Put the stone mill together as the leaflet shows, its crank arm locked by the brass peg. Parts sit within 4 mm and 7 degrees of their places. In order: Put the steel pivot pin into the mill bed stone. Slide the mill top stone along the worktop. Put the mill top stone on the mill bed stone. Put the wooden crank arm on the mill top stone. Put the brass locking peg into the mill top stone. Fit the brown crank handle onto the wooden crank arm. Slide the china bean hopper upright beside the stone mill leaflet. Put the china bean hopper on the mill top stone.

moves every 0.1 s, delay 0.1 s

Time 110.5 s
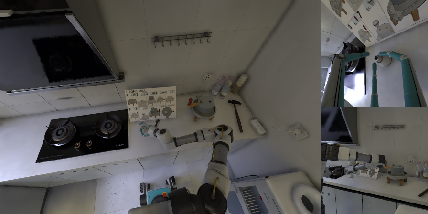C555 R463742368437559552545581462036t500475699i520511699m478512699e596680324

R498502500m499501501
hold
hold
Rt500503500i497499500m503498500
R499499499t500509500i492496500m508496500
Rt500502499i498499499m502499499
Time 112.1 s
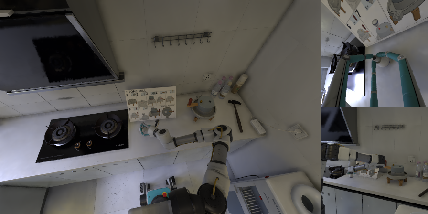C555 R462743368437558552545581462015t500489697i514506699m486505699e595681324

hold
hold
hold
hold
hold
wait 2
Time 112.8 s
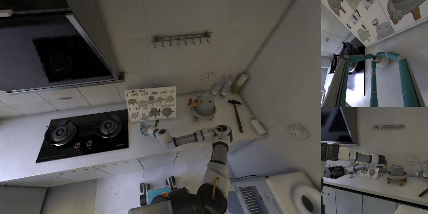C555 R462743368437558552545581462015t500490697i514506699m486505699e595681324

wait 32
R498497500497500496500
R498495501494500492500
R496491502490500487500
R496491501487500484500
R496491501486500482500
R497492501485500482500
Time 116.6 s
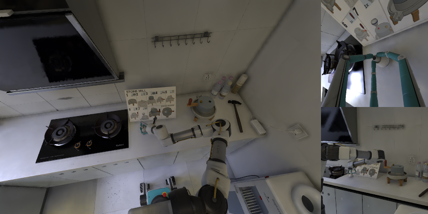C555 R462742368445571545554571455015t500490697i514506699m486505699e589669330

R497494501485501481500
R497495501485501481500
R496496501485500481500
R496497502485500482500
R495498502485500482500
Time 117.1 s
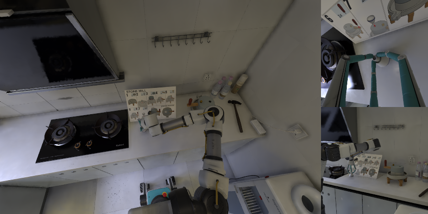C555 R462741369468591527570542442015t500490697i514506699m486505699e571646336

R494500503485501482500
R490501505485501482500
R487501508486500483500
R482502511489500486500
R480503513492500490500
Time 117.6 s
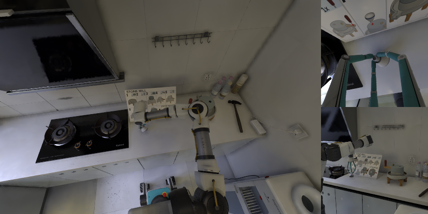C555 R461742370494600505576508436015t500490697i514506699m486505699e549641338

R479506514
R480507514500500499500e472513497
R484510512e478512498
R487511510e482512498
R489512508501500501500e484513498
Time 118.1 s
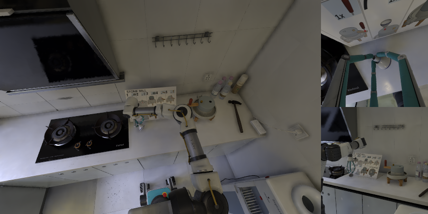C555 R454745375502600498577498436014t500490697i514505699m486505699e532646337

R490513507
R492512505
R494511503
R497508502
R498505500m508499498
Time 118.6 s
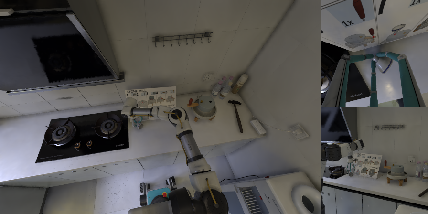C555 R450750379501600499577498436014t500490697i514505699m486504699e526651336

R499502500t500497501i496500499m505501499
Rt500490502i503504500m498505500
Rt500486502i507507501m493508501
Ri507507501m493507501
Ri505504501
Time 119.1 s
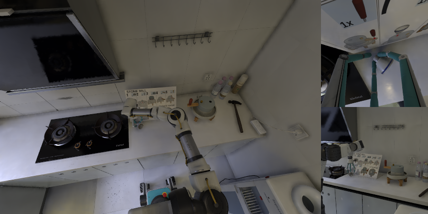C555 R450752379501600499577499436027t500480699i517509699m483509699e526653336

Ri502501500m498501500
hold
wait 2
R499490499
R500480498501500501500t500497500i502501500m498501500
R502470496503500504500t500491500i507504500m493504500
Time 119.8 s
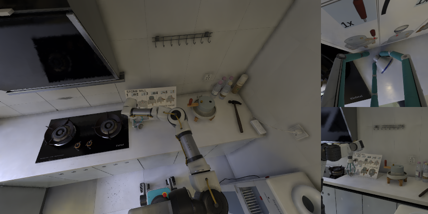C555 R449751379501600499577499436038t500475699i522513699m478513700e526652336

R507467493507500507500t500487500i511507500m489507500e535472505
R514469489510501511500t500488500i511506500m489506500e553468505
R519473484513501514500i507504500m493504500e564470503
R522480480514500517500e571478500
R523487478514500518500
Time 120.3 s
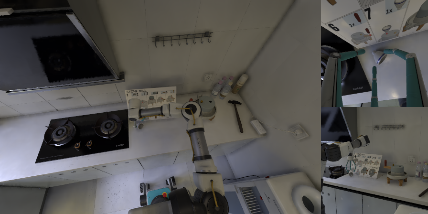C555 R454738377487598513575519437068t500459700i535520699m465520700e543640337

R522494477513500518500
R520499478513500518500
R518505480514500517500
R516509482514499517500
R512513486513499516500
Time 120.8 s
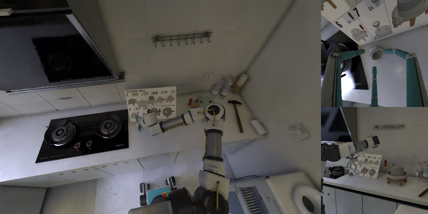C555 R461736370462586534565551444069t500459700i536521699m464521700e572641335

R507514491511500513500
R502513496508500509500
R499510499505500506500
R498507500503500504500
R498505500
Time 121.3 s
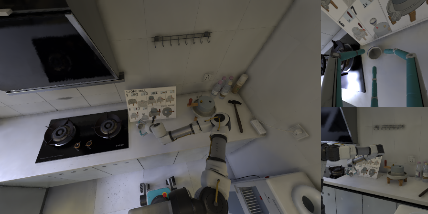C555 R462741367449574544556567452069t500459700i536521699m464521700e586659332

R498503500502500501500
R498502500501500501500
hold
hold
hold
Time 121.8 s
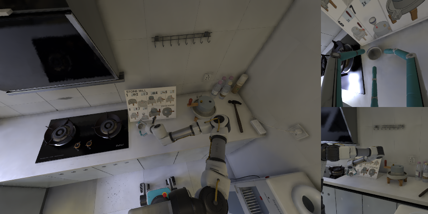C555 R462742368448572545555569453069t500459700i536521699m464521700e586663332

R494505504
R490512508500499500500
R487516510
R488514509
R491510506
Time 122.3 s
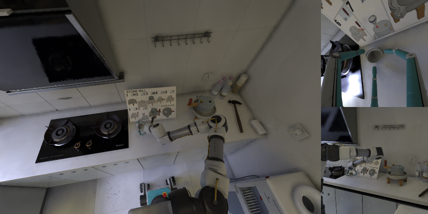C555 R459747371447572544555569453069t500459700i536521699m464521700e584665332

R494506504501500500500
R496504502
R497503501
hold
hold
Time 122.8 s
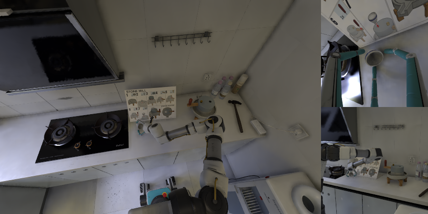C555 R457749373447572545555569454069t500459700i536520699m464520700e581668333

hold
Rt500506500i495497500m505498500
Rt500511500i490495500m510495500
Rt500512500i489494500m511494500
Rt500504499i495497499m505497499
Rt500506498i493496498m508495498
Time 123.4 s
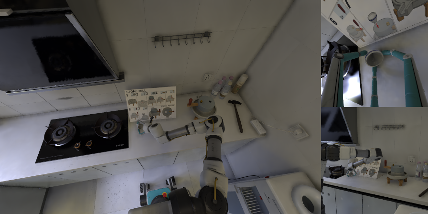C555 R457750373447572545555569453051t500468700i527516700m472516700e581668333

Rt500507498i491495497m509495497
hold
Ri492495498
Rm508495498
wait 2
R499492499
R500486499499501500500
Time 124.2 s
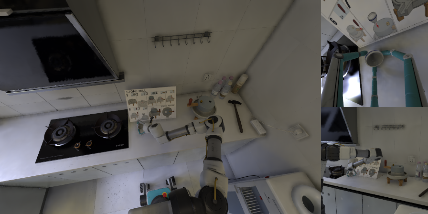C555 R457750373447572545555569453049t500469699i527516699m473516699e581668333

R501481499497503502500
R503481498495506503500
R508479496492509505500
R513476495490512506500
R520470494488515507500
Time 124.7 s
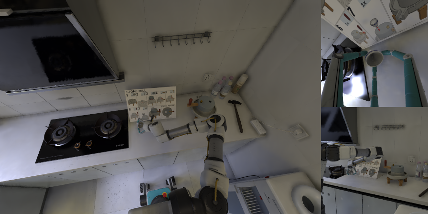C555 R458743372448573544550568446049t500469699i527516699m473516699e583664333

R525467494487516507500
R530465493486517507500
R534464494486517507500
R537464494486517507500
R539465495487517507500
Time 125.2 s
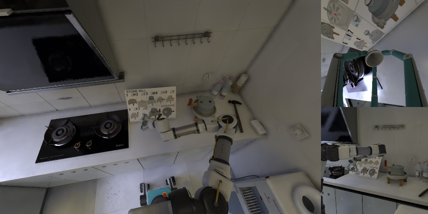C555 R470730370450576542527560424049t500469699i527516699m473516699e595657328

R540466496487517507500
R541467497487518506500
R543467498487518506500
R544468499487518506500
R545469500487518506500e534486467
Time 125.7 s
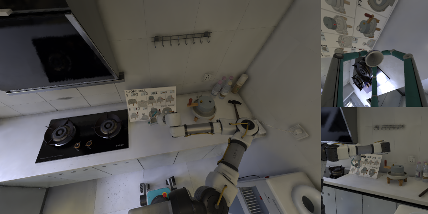C555 R488715369452578540498544410049t500469699i527516699m473516699e611650317

R545470501487518506500e531487467
R545472503487518506500
R546473504487518506500
R547475505487518506500
R547476506488519505500
